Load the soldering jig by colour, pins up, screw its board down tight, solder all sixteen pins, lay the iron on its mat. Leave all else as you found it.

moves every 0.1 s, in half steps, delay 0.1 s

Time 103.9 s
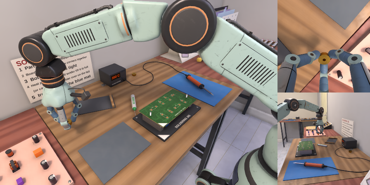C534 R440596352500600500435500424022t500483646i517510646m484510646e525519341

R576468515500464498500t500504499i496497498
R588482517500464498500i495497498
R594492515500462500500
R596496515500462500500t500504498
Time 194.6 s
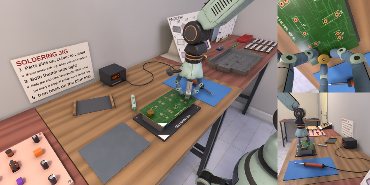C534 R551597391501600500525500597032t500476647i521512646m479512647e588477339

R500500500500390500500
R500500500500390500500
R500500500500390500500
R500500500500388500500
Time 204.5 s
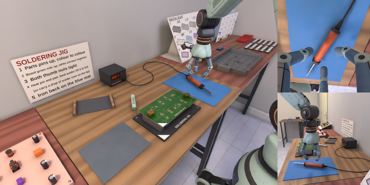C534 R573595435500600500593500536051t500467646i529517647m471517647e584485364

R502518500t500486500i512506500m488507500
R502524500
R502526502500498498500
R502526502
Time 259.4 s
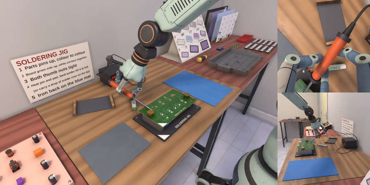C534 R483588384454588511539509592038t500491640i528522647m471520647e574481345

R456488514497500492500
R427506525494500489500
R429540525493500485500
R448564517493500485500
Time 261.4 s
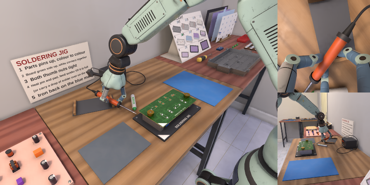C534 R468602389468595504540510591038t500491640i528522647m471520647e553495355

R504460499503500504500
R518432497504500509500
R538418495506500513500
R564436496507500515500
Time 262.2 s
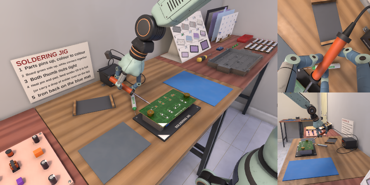C534 R484585389455589510539509592038t500491640i528522647m471520647e574481346

R512510500
R502508502
R500508500
hold
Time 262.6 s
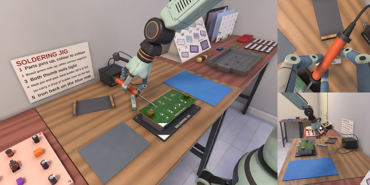C534 R488587389454588511539509592038t500491640i528522647m471520647e576481345

hold
hold
hold
hold
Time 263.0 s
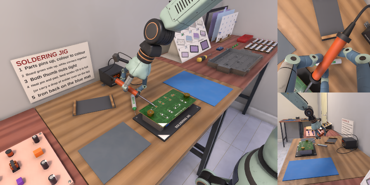C534 R488588389454588511539509592038t500491640i528522647m471520647e576481345

hold
hold
hold
R500500500502500502500
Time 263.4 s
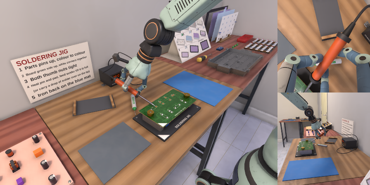C534 R488588389454588511539509592038t500491640i528522647m471520647e576481345

hold
hold
hold
hold
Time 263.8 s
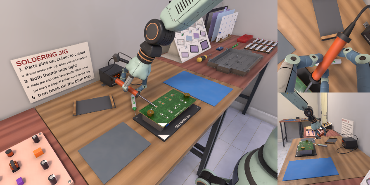C534 R488588389454588511539508592038t500491640i528522647m471520647e576481345

hold
hold
R494490499500500498500
R482480499497500496500
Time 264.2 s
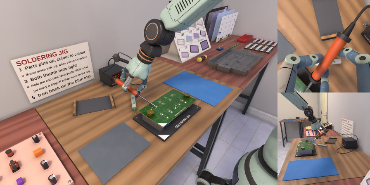C534 R488588389454588511539508592038t500491640i528522647m471520647e576481345

R447488501495500493500
R415506503494498489500
R409534504494498487500
R425556503494500487500
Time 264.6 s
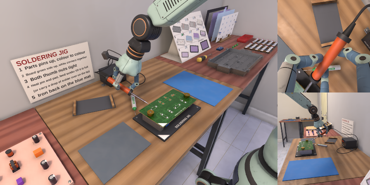C534 R478586389459591508539509592038t500491640i528522647m471520647e568484348

R458562502496500489500
R484558501497500492500
R498542500497500496500
R502524502
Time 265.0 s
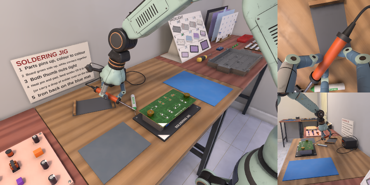C534 R467599389468594505540509591038t500491640i528522647m471520647e554494354

R502512500
R500508500
hold
hold
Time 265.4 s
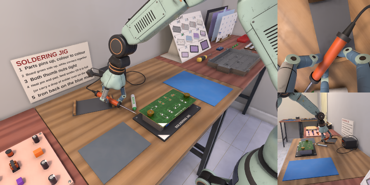C534 R468603389468595504540509591038t500491640i528522647m471520647e552495355

hold
hold
hold
hold
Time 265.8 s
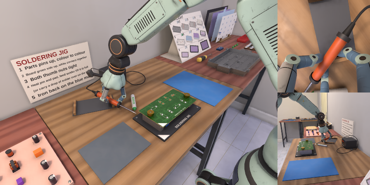C534 R468603389468595504540509591038t500491640i528522647m471520647e552495355

hold
hold
hold
R500486500
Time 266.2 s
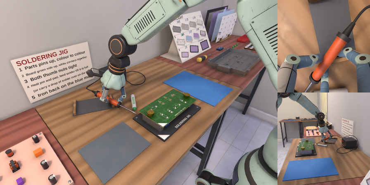C534 R468603389468595504540509591038t500491640i528522647m471520647e552495355

R504466499501500504500
R514438499503500508500
R529420503506500509500
R560436507506500511500
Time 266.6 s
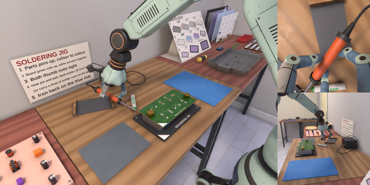C534 R469595389465594505539510591038t500491640i528522647m471520647e557492353

R588464513506500511500
R594484513504500509500
R586490513503500508500
R567500510503500508500
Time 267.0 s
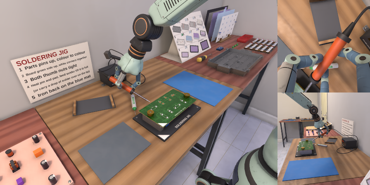C534 R485586392458590509539509592038t500491640i528522647m471520647e573482347

R546508506503500506500
R523510502
R508510501
R502510500
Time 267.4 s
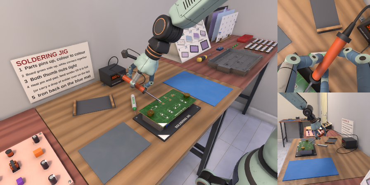C534 R495586393454588511538509592038t500491640i528522647m471520647e579480345

R500508500
hold
hold
R500500500
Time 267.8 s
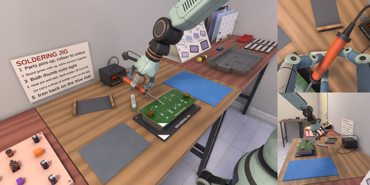C534 R496588393454588510538509592038t500491640i528522647m471520647e579480345

hold
hold
hold
hold
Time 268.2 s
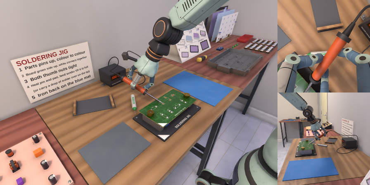C534 R496588393454588510538509592038t500491640i528522647m471520647e579480345

hold
R500500500500500502500
hold
hold
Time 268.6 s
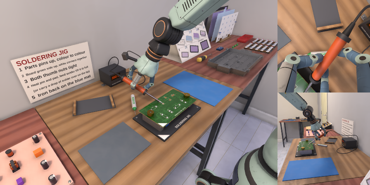C534 R496588393454588510538509592038t500491640i528522647m471520647e579480345

hold
hold
hold
hold
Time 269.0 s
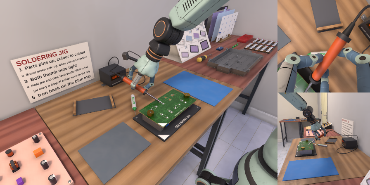C534 R496588393454588510538509592038t500491640i528522647m471520647e579480345

R496488499500500500500
R485480497500500498500
R454486492497500494500
R421498490496500491500
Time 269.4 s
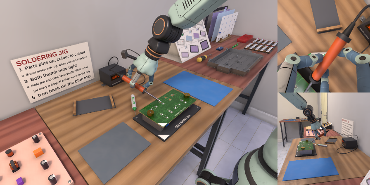C534 R494586393454588510538509592038t500491640i528522647m471520647e579480345

R403508489496500489500
R402516487494500491500
R419536488494500491500
R442558492496500491500
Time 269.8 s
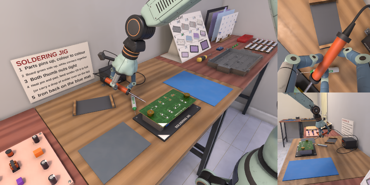C534 R476588390462592507539509592038t500491640i528522647m471520647e565486350

R469562496497500492500
R490554500497500494500
R498534500
R500520500
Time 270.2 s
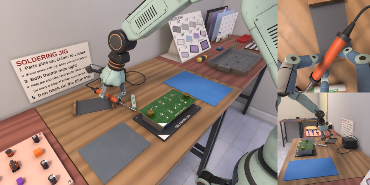C534 R467600389468595505540509591038t500491640i528522647m471520647e553494355

R500512500
hold
R502502500
R502502500
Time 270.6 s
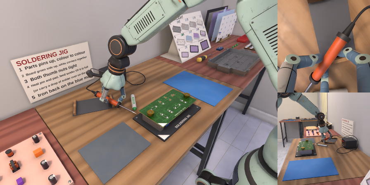C534 R467603389468595504540509591038t500491640i528522647m471520647e552496355

hold
hold
hold
hold
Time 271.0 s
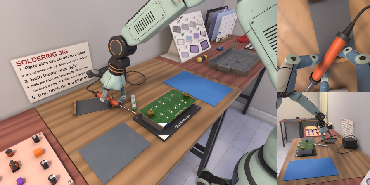C534 R468603389468595504540509591038t500491640i528522647m471520647e552496355

hold
hold
hold
R500484500500500502500
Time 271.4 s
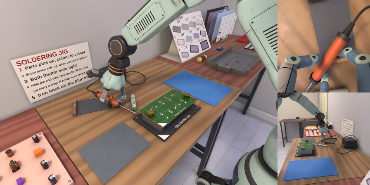C534 R468603389468595504540509591038t500491640i528522647m471520647e552496355

R502466500501500504500
R513438502503500508500
R525422504506500509500
R555436512506500511500
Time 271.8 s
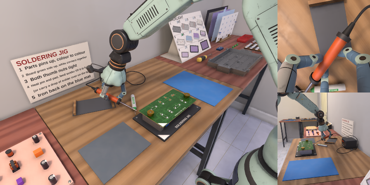C534 R468596389465594505540509591038t500491640i528522647m471520647e556492353

R581464522504500511500
R588482525504500509500
R579490522504500509500
R560500516503500508500
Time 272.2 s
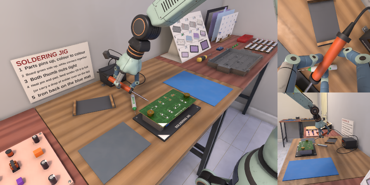C534 R481587393458591508539509592038t500491640i528522647m471520647e571483349

R541508511503500504500
R519512507502500502500
R506510501
R502508500
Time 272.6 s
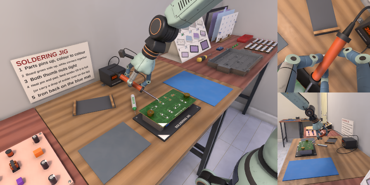C534 R493587396454588511538509592038t500491640i528522647m471520647e577481347

R500506500
R500504500
hold
hold
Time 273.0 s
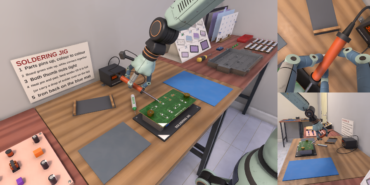C534 R493589396454588511538509592038t500491640i528522647m471520647e576481347

hold
hold
hold
hold
